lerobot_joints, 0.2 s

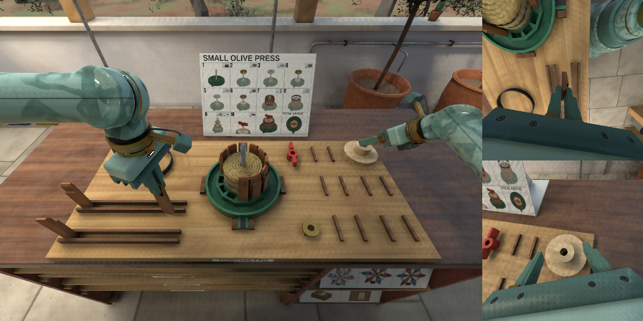R joints 45 50 -28 74 88 -71 -1, 624 -422 115, 60 24 -77, 38 -92 0, 75. L joints 108 46 -103 123 125 -99 -3, 390 179 191, -1 1 -100, -95 32 1, 8. Torso joints 357. Base. Head 0 48. Camera 139 0 552, 67 0 -74, 0 -100 0
{"right_j1.pos": 45.4, "right_j2.pos": 50.1, "right_j3.pos": -27.8, "right_j4.pos": 74.4, "right_j5.pos": 88.4, "right_j6.pos": -70.5, "right_j7.pos": -1.0, "right_grip.pos": 68, "left_j1.pos": 108.0, "left_j2.pos": 45.9, "left_j3.pos": -103.4, "left_j4.pos": 122.7, "left_j5.pos": 125.2, "left_j6.pos": -98.7, "left_j7.pos": -2.9, "left_grip.pos": 7, "t1.pos": 356.7, "forward.pos": 0.0, "left.pos": 0.0, "turn_left.pos": 0.0, "pan.pos": -0.1, "tilt.pos": 47.9}

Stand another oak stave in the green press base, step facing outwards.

{"right_j1.pos": 45.4, "right_j2.pos": 50.1, "right_j3.pos": -27.8, "right_j4.pos": 74.4, "right_j5.pos": 88.5, "right_j6.pos": -70.5, "right_j7.pos": -1.0, "right_grip.pos": 68, "left_j1.pos": 105.7, "left_j2.pos": 34.2, "left_j3.pos": -101.2, "left_j4.pos": 114.3, "left_j5.pos": 124.9, "left_j6.pos": -97.8, "left_j7.pos": -6.1, "left_grip.pos": 0, "t1.pos": 356.8, "forward.pos": 0.0, "left.pos": -0.1, "turn_left.pos": 0.0, "pan.pos": 0.0, "tilt.pos": 47.9}
